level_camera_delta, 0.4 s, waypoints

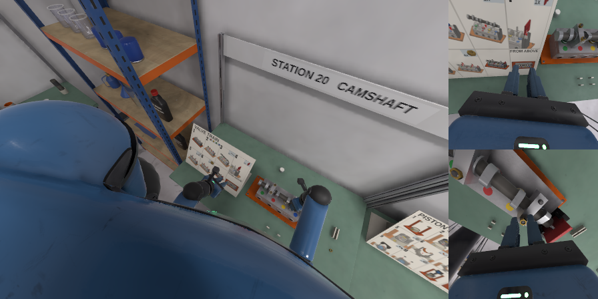R 354 787 146, 0 100 0, 97 0 24, 20. L -9 727 253, 48 76 44, 67 0 -74, 21. Base. Camera 936, 0 85 52, 100 0 0

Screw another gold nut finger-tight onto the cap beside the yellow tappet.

R500499501500394500500 L500500500 B500500500
